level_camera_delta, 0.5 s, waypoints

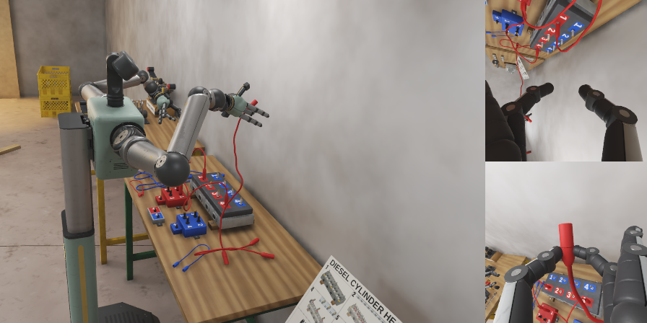R 60 408 1555, 53 27 80, 70 39 -60, 10, tips 0 -12 143, 23 84 143, 0 15 145, -23 83 144. L -297 648 2120, 69 54 -49, 58 0 82, 34, tips 0 27 145, 23 -103 129, 0 -25 147, -23 -103 129. Base. Camera 1026, 3 38 92, 100 -9 0

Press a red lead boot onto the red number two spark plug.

R509500498502503499491t500536474i500504498m500448454r500505496 L500500499500500500499t500500500i500500500m500500500r500500500 B500500500
